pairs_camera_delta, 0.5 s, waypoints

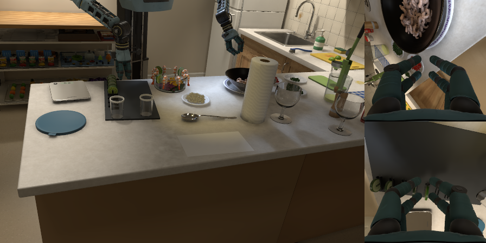R -282 -221 1525, -4 87 50, 39 47 -79, 14, tips 18 -15 131, 19 15 131, -19 15 131, -19 -15 131. L 329 -415 1879, 41 90 13, -71 23 66, 15, tips 19 16 131, 19 -15 131, -19 -16 131, -19 15 131. Base. Camera 1570, 9 -88 -47

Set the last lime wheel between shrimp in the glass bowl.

R: position x=-51 y=+31 z=-11 rotation rx=-1.6 ry=+7.3 rz=+7.0 grip=+1 thumb thumb_x=+0 thumb_y=+0 thumb_z=+0 index index_x=+0 index_y=+0 index_z=+0 middle middle_x=+0 middle_y=+0 middle_z=+0 ring ring_x=+0 ring_y=+1 ring_z=+0 | L: position x=+0 y=+0 z=+0 thumb thumb_x=+0 thumb_y=+0 thumb_z=+0 index index_x=+0 index_y=+0 index_z=+0 middle middle_x=+0 middle_y=+0 middle_z=+0 ring ring_x=+0 ring_y=+0 ring_z=+0 | base forward=+0 left=+0 turn_left=+0.0
